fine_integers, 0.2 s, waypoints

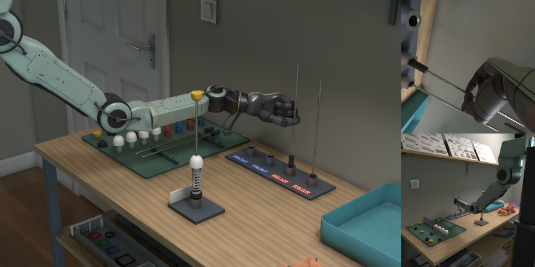R 891 -226 190, 26 -96 -14, 96 26 0, 0, tips 22 46 128, 25 62 130, 8 54 76, -13 52 67. Base. Camera -289 -1628 947, 47 79 -40, 86 -51 1
89082,-22580,19013,10951,14359,-9536,0,2154,4588,12804,2518,6238,13048,838,5427,7595,-1345,5208,6749,0,0,0

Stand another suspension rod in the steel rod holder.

89146,-22571,18287,10947,14356,-9524,0,2634,6487,11608,2957,4527,11909,836,5342,7649,-1344,5216,6751,1,0,-2
